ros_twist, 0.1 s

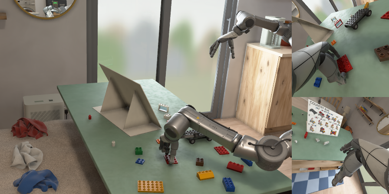R 495 -444 334, 0 0 -100, 100 0 0, 104, tips 9 -10 133, 25 112 135, 7 113 135, -11 113 131. L 731 216 11, 1 -1 -100, -30 95 -2, 40, tips 13 -15 127, 16 -95 132, 7 -47 80, -11 -43 71. Base. Camera 704 1485 749, 11 -93 -34, -99 -13 6

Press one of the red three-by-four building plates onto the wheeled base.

right_twist: {linear: {x: 0.000, y: 0.000, z: 0.000}, angular: {x: 0.00, y: 0.00, z: 0.00}}
right_gripper: {position: 0.104}
right_thumb: {thumb_x: 0.000, thumb_y: 0.000, thumb_z: 0.000}
right_index: {index_x: 0.000, index_y: 0.000, index_z: 0.000}
right_middle: {middle_x: 0.000, middle_y: 0.000, middle_z: 0.000}
right_ring: {ring_x: 0.000, ring_y: 0.000, ring_z: 0.000}
left_twist: {linear: {x: 0.000, y: 0.000, z: 0.000}, angular: {x: 0.00, y: 0.00, z: 0.00}}
left_gripper: {position: 0.033}
left_thumb: {thumb_x: 0.004, thumb_y: -0.007, thumb_z: -0.011}
left_index: {index_x: 0.003, index_y: 0.016, index_z: -0.016}
left_middle: {middle_x: 0.000, middle_y: 0.000, middle_z: 0.000}
left_ring: {ring_x: 0.000, ring_y: 0.000, ring_z: 0.000}
cmd_vel: {linear: {x: 0.000, y: 0.000}, angular: {z: 0.00}}
